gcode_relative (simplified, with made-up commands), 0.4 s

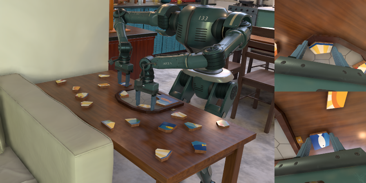R 283 -319 20, 1 0 -100, -5 -100 0, 56. L 438 -5 27, 0 0 -100, 13 -99 0, 74. Base. Camera 1445 884 605, -68 -64 -35, -70 72 5

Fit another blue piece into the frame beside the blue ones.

T1 G91 G1 X-0.3 Y4.8 Z19.0 A0.0 B0.5 C1.5 S51.2
T2 G91 G1 X-0.2 Y4.7 Z18.2 A-0.3 B0.1 C2.1 S74.3
M100 (base) 0.3 0.0 0.0
